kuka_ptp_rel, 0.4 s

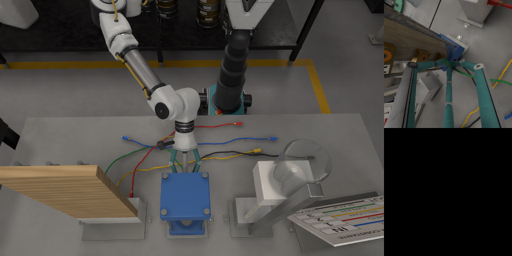R joints 101 47 -113 90 -116 46 54, 730 -223 911, 62 4 -78, -78 -4 -62, 13, tips 0 -17 200, 8 8 199, -7 9 199. Torso joints 354. Base. Camera 981 -195 1738, -50 -2 -87, -4 100 0

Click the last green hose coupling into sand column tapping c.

PTP_REL {A1 0.05, A2 -0.62, A3 0.24, A4 -0.76, A5 0.58, A6 0.18, A7 -0.44}
GRIP(0.0)
